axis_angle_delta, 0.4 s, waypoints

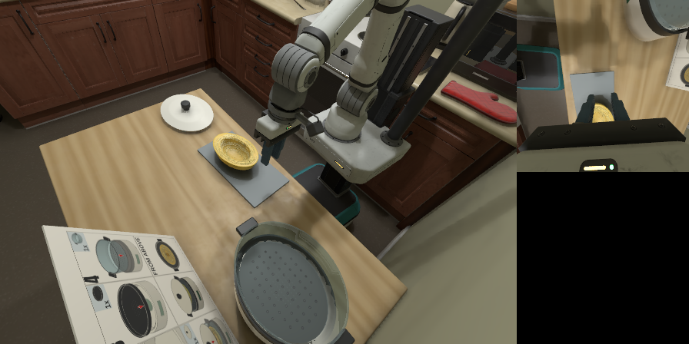R 531 100 1044, 14 3 -99, 97 17 15, 30. Base. Camera 808 390 1499, -39 -47 -79, -82 57 7

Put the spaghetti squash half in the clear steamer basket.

position: -3.4 -14.8 -5.5; rotation: 0.01 -0.55 0.83 3.9
base: 0.0 0.0 0.0
